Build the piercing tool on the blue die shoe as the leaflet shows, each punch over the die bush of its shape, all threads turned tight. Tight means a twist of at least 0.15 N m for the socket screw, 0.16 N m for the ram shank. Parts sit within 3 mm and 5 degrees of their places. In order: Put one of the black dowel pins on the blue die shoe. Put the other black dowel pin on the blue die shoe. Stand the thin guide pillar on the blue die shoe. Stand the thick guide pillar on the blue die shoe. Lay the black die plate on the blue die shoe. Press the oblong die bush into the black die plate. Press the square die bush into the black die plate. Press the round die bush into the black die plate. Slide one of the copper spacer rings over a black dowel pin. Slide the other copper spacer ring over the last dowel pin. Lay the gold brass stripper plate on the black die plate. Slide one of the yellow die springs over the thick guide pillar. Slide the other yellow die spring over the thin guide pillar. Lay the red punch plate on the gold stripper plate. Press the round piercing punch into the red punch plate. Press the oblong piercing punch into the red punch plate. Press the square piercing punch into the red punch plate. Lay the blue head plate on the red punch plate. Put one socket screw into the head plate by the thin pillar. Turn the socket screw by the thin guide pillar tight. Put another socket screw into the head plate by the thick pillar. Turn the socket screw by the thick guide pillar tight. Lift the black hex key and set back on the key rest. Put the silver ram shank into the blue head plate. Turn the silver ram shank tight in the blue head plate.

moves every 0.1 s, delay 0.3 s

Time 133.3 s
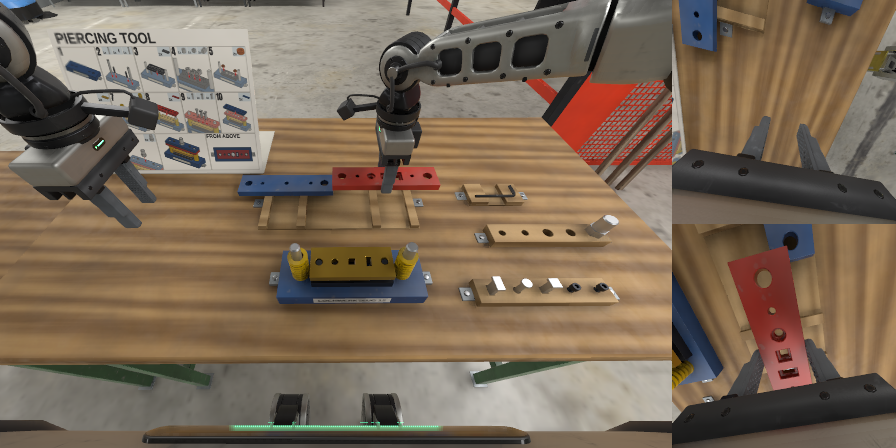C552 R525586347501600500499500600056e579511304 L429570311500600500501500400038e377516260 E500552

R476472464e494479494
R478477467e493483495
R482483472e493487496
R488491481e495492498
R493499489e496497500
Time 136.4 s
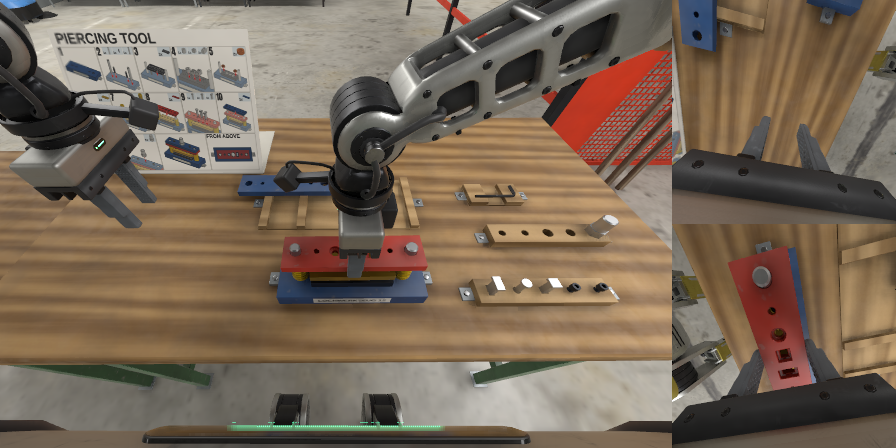C551 R508583301500600500498500600056e574497301 L429570311500600500501500400038e378516260 E500552

R500502499500500500506
hold
hold
R501495500
R500485500
R509479499500500500496
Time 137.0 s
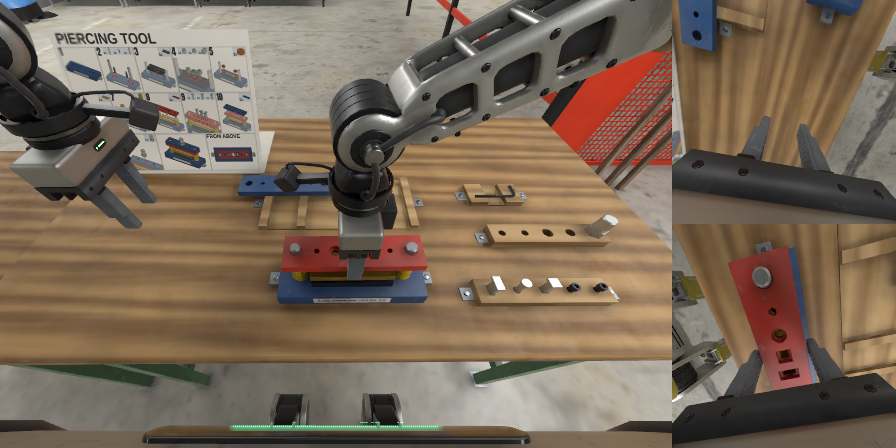C551 R508584301500600500499500600062e573498301 L429570311500600500501500400038e378516260 E500552

R527481498
R542487496500500500495e544493479
R550493495e549498475
R551497495500500500495e551504472
R552500495e551509468
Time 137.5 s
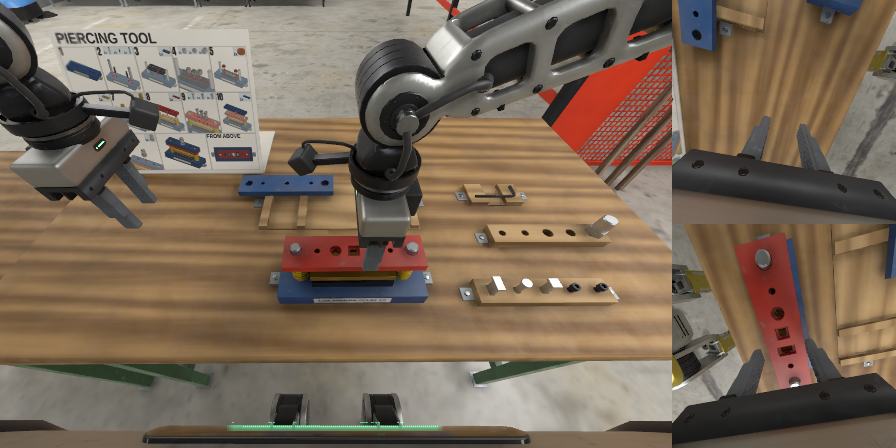C551 R516576301500600500499500600053e581495298 L429570311500600500501500400038e378516260 E500552

R552502495500500499495e549514464
R552503495e546518460
R552504495499500500495
R552506495e541535453
R551509495500500499495e536543452
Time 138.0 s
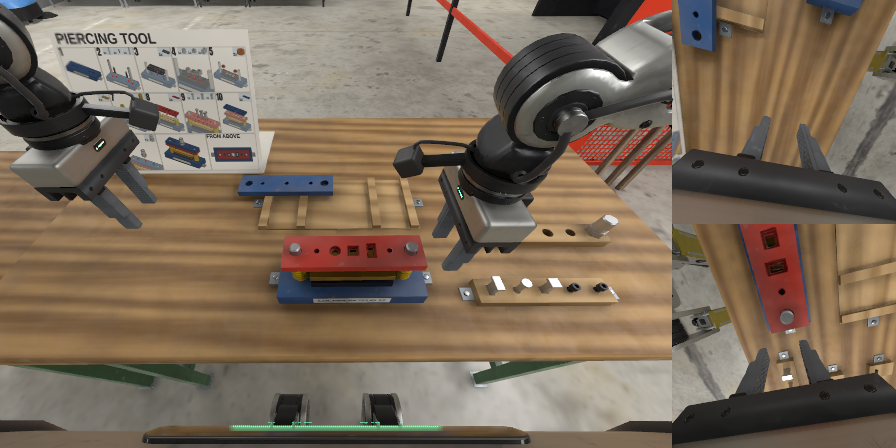C551 R543575298499600501498499600043e608497282 L429570311500600500501500400038e377516260 E500552

R550512496e527541452
R546515497
R537517497
R525518498
R514517499
